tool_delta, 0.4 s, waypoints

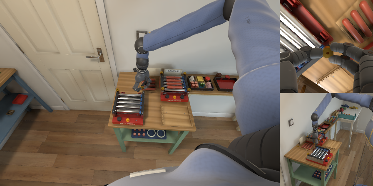R 14 736 638, 0 100 1, 77 0 64, 13, tips 0 -18 158, 15 17 160, -15 16 160. Base. Head -19 51. Camera 869, 0 78 63, 100 0 0

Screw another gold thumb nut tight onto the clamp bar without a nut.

R480505494500499482487t500506497i500494498m500495498 B500500500
